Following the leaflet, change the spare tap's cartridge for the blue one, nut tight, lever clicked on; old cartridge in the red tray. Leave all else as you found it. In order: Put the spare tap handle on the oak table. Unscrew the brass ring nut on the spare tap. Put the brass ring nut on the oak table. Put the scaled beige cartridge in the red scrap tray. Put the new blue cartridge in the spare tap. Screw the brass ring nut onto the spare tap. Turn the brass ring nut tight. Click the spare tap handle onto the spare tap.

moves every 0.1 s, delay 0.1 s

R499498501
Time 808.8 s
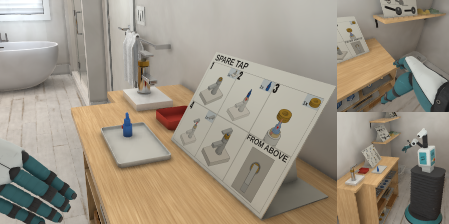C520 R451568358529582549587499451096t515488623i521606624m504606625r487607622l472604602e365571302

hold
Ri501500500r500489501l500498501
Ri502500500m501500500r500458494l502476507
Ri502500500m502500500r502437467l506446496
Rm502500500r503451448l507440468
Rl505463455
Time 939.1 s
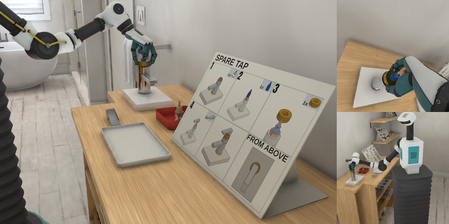C520 R475570592500600500599500484040t514519624i524574626m505573626r490543556l478542550e387547551

R499497501500530500500
R499497501499530500500
R499497501499530501500
R498497500499531501500
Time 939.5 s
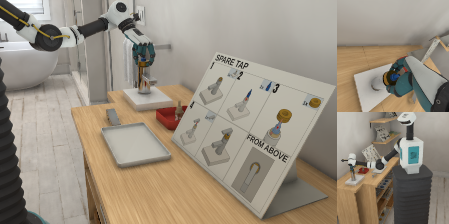C520 R475570592501600500584500446040t512519624i524574626m506574626r490543556l478542550e388541560

R498497499500531501500t509528492m500485495
R498497499500531500500
R498498499500498500500t512528493
hold
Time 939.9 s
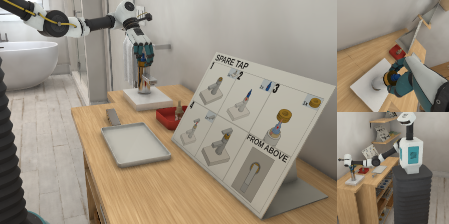C520 R476570593500600500557500418040t509520624i525573625m507575626r490543556l478542550e393530568

Rt514528493
hold
Rt507529492
Rt506525494i497488497m500488496
Rt503510499i499495499m500495499
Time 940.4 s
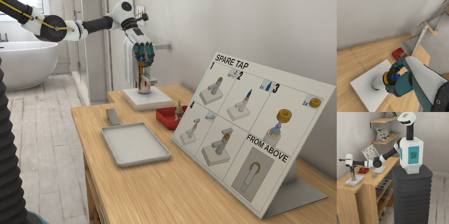C520 R475570592500600500569500428040t515519624i525573626m506574625r490543556l478542550e391534566

Rt501499500i500501500m500501500
Rt501497500i500503500m500503500
Rt501496500i500505500m500504500
Rt501495500i500506500m500506500r500498504l500498503
Rt500497500i500504500m500503500r500499503l500499503
Rt500499500i499501500r500498507l501498506
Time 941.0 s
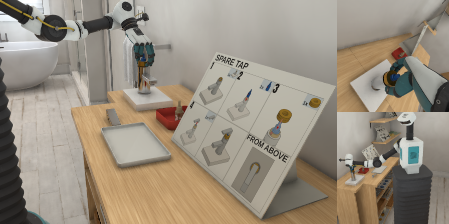C520 R475570592500600500569500427050t515514625i525579626m506579626r490543557l478541551e392534566

R498497500t500497500i499503500m500503500r500500504l501499503
R498487500t500498500r500500504
R498475500500499500500r500500502l500500502
R495463494498496500500r500500502l500500503
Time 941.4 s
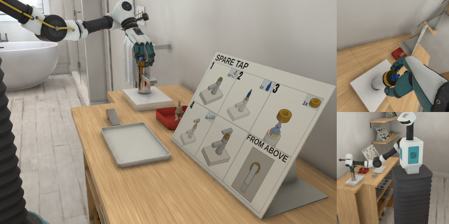C520 R475570592500600500568500427056t515511625i524582626m506582626r490541562l479540556e392533566

R490457485496492501500l500500502
R482467472492485502500r500499501l500500502
R475485461488479503500r500499501
R471504455485474503500
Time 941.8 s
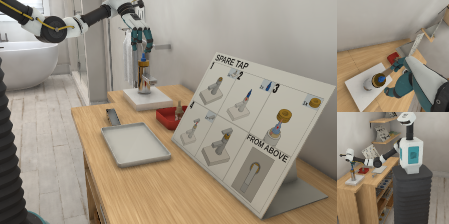C520 R472554587499600495576497435058t515511625i524583626m506584626r490541565l478539559e391536563

R473514457485473503500l501500500
R474521460485472504500r500500501
R475525463485473504500
R475527464485473503500
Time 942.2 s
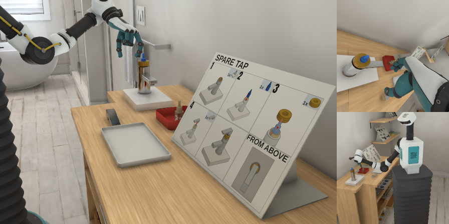C520 R462559569501597475595491469058t515511625i524583626m506584626r490540566l479539559e383553546

R475528464485472503500
R475528464485472503500
R476528464486473503500
R478534468487476503500
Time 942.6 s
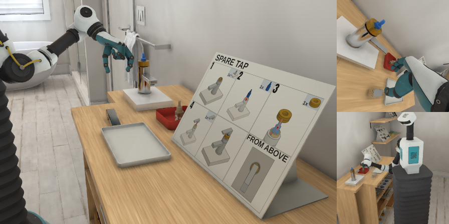C520 R454569555508591459600492504058t515511625i524583626m506584626r490540566l479539559e371563524

R482539474490481503500
R489540485493488502500
R495535494
R499523501
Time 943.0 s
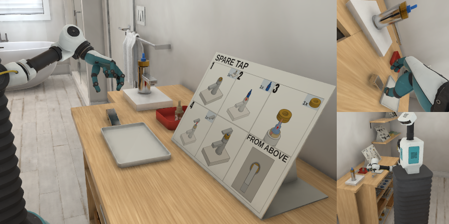C520 R446585542520583448593500536058t515511625i524583626m506584626r490540566l479539559e361565503

hold
hold
hold
hold
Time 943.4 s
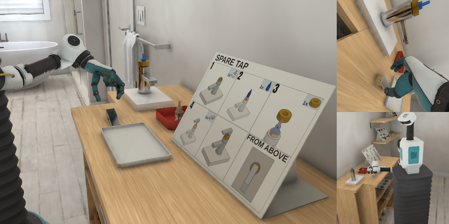C520 R446591542520583448593500537058t515511625i524583626m506584626r490540566l479539559e358565503

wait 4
R500499501
hold
hold
hold
R502512496t500505500i500495500m500495500
R504526492
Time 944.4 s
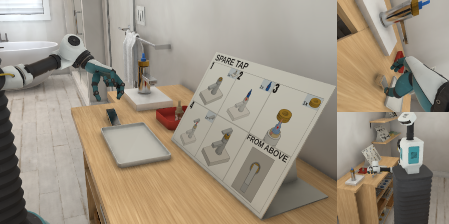C520 R446592542520583448593500537058t515511625i524583626m506583626r490540566l479539559e358565503

R504530489i500495500m500495500
R503523490t500504500i500496500m500496500
R503517491t500506499i500496499m500496499r500500499
R502513493t500502500i500499500m500498500r500499500
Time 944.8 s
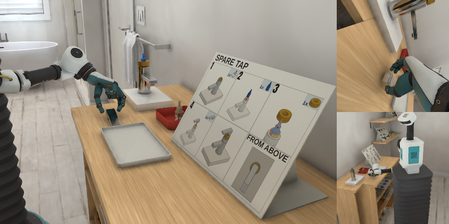C520 R448603538520583448593500537045t515517625i524576626m506577626r490540566l479539559e358565500

R501507496t500506499i500496500m500496499r500500499l500500499
Rt500499500i500501500m500501500r500500501l500499500
Ri500501500m500501500
Rt500504500i500494500m500495500l500500501
Rt500511500i500489500m500489500
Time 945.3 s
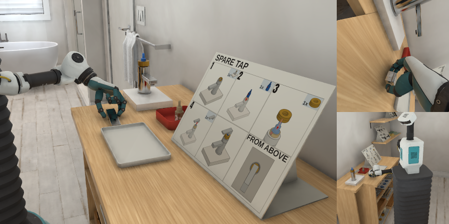C520 R449606536520583448593500537040t515520624i524575625m506575625r490540566l479539559e358564498

Rt500511500i500488500m500488500
Rt500497500i500498500m500496500r500500499
Rt501511497i499495498m500496498r500500498l500500499
Rt502525492i498490496m500492495r500500497l501500497
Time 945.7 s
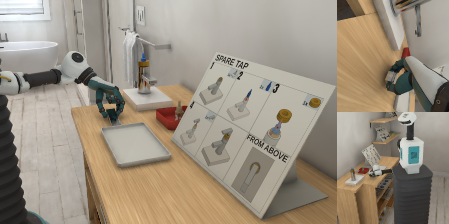C520 R449606536520583448593500537029t515523625i524567626m506567626r490540567l479539560e358564498

Rt504536487i498485495m499487494r500500497
Rt503533488r500500497l501500497
Ri498483495m499485494r500500497
Rr500500497l500500498
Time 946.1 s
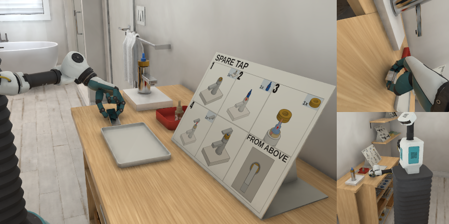C520 R449606536520583448593500537026t515526624i523567625m506567625r490540563l479539557e358564498

Rr500500497l500500498
hold
R500496501r500501497l500501498
R500493501
R500484501
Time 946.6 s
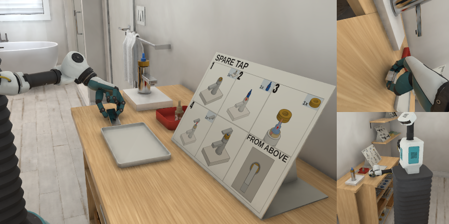C520 R449606536520583448593500537026t515526624i523567625m506567625r490540559l479540554e358564498

R499472501r499501498l500501498
R499459501
R499449501
R501445505r500502499l500501499
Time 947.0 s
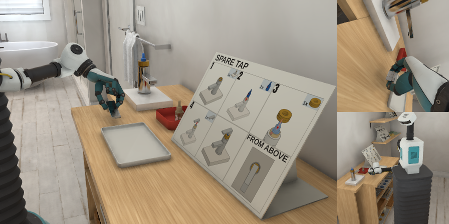C520 R449596536520583448593500537026t515526624i523567625m506567625r490541556l478541551e360563496

R504443511498501500500
R508450520496501499500
R513458532494501498500
R517465541493501498500
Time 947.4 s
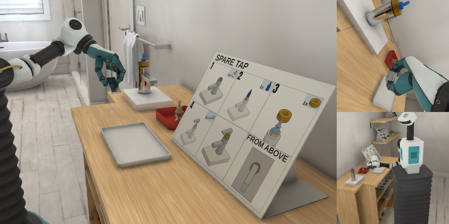C520 R450575540521582447593500536026t515526624i523567625m506567625r490543555l478542550e369562501

R519471547492501497500
R520474548492501497500
R520475548491501497500
R520475546492501496500
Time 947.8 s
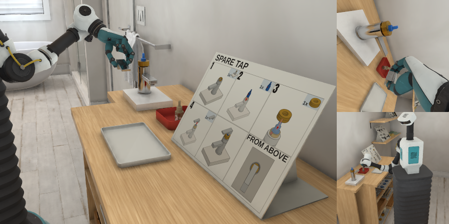C520 R458563557522575438594501535026t515526624i523567625m506567625r490543555l478542550e373562532

R519476546492501496500
R519478546493501497500
R518481545493500497500
R517489541495500497500
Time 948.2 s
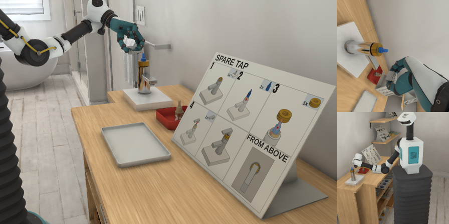C520 R466554573524568430594501533026t515526624i523567625m506567625r490543555l478542550e378552555

R514500535
R511507527
R508509521
R505505513
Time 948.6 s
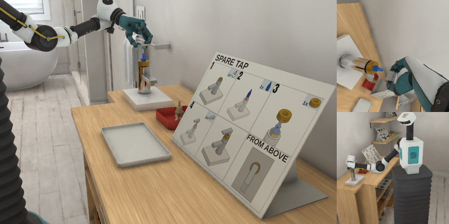C520 R473552589525563426595500532026t515526624i523567625m506567625r490543555l478542550e382541567

R501501506
hold
hold
hold
